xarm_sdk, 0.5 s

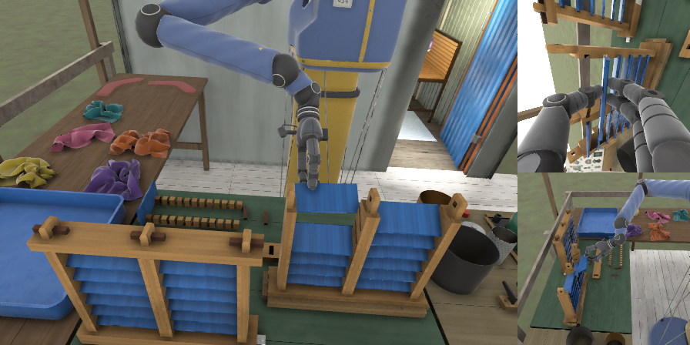R 807 -182 1121, 81 5 -58, -58 0 -82, 2, tips 0 -12 175, 15 13 177, -15 13 178. Base. Camera 1441 -305 1613, -81 -2 -59, -5 100 4
arm.set_servo_cartesian([806.9, -181.9, 1120.9, -125.3, 1.4, -87.6])
arm.set_gripper_position(12)
arm.move_thumb(0.0, -11.7, 174.7)
arm.move_index(15.2, 13.1, 177.4)
arm.move_middle(-15.2, 12.8, 177.6)
base.move(0.0, 0.0, 0.0)

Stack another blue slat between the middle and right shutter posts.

arm.set_servo_cartesian([819.4, -185.3, 1113.4, -125.3, 1.4, -87.6])
arm.set_gripper_position(0)
arm.move_thumb(0.0, 5.9, 166.1)
arm.move_index(15.2, -1.9, 171.1)
arm.move_middle(-15.2, -3.1, 171.0)
